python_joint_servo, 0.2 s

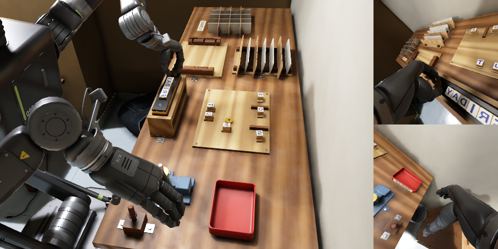R joints 103 66 -68 114 74 -87 46, 503 -296 993, 0 0 -100, 100 0 0, 96, tips 15 -12 123, 21 106 124, 4 106 125, -13 107 122, -28 104 102. L joints 144 48 -129 132 81 -93 131, 416 271 913, 0 0 -100, -55 -83 1, 17, tips 16 -29 124, 23 -62 125, 7 -60 125, -10 -40 61, -21 -40 55. Torso joints 183. Base. Camera 668 -618 1480, -18 73 -66, 98 19 -6
right.servo_j([1.792, 1.148, -1.186, 1.991, 1.296, -1.522, 0.804])
right.gripper.move(0.096)
right.move_thumb(0.015, -0.012, 0.123)
right.move_index(0.021, 0.106, 0.124)
right.move_middle(0.004, 0.106, 0.125)
right.move_ring(-0.013, 0.107, 0.122)
right.move_little(-0.028, 0.104, 0.102)
left.servo_j([2.506, 0.841, -2.246, 2.298, 1.415, -1.631, 2.283])
left.gripper.move(0.017)
left.move_thumb(0.016, -0.029, 0.124)
left.move_index(0.023, -0.062, 0.125)
left.move_middle(0.007, -0.060, 0.125)
left.move_ring(-0.010, -0.040, 0.061)
left.move_little(-0.021, -0.040, 0.055)
torso.move(0.183)
base.move(0.000, 0.000, 0.000)

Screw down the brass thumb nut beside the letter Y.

left.servo_j([2.499, 1.088, -2.200, 2.398, 1.209, -1.460, 1.739])
left.gripper.move(0.002)
left.move_thumb(0.016, -0.041, 0.121)
left.move_index(0.022, -0.055, 0.123)
left.move_middle(0.006, -0.055, 0.123)
left.move_ring(-0.010, -0.040, 0.058)
left.move_little(-0.021, -0.040, 0.053)
